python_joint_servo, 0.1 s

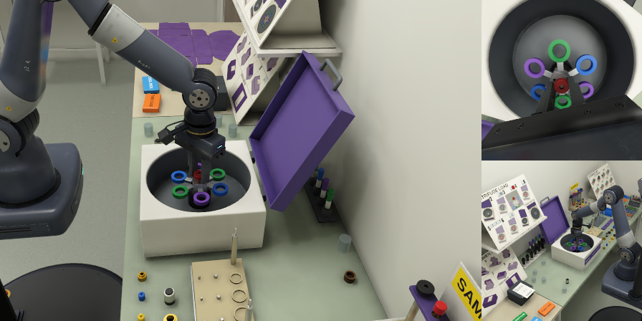R joints 8 31 95 0 54 -52, 470 -60 128, -1 0 -100, -69 72 1, 26. Torso joints 494. Base. Camera 400 -862 792, 16 78 -61, 99 -16 6
arm.servo_j([0.147, 0.546, 1.660, 0.003, 0.946, -0.910])
arm.gripper.move(0.026)
torso.move(0.494)
base.move(0.000, 0.000, 0.000)

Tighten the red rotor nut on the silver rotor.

arm.servo_j([0.144, 0.544, 1.662, -0.001, 0.940, -0.461])
arm.gripper.move(0.017)
